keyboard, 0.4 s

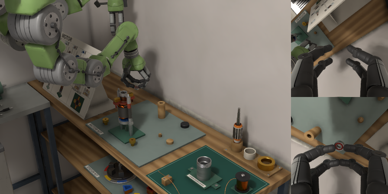R -67 789 1626, 12 99 11, -95 8 31, 15, tips 18 -15 131, 18 16 131, -18 6 131, -18 -7 130. L -148 592 1783, 1 100 0, -1 0 100, 33, tips 18 25 146, 18 -24 146, -18 -25 147, -18 24 147. Base. Camera 927, -2 46 89, 100 5 0

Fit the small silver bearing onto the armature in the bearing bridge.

R> a14 r35 s47 k1 l2 x15
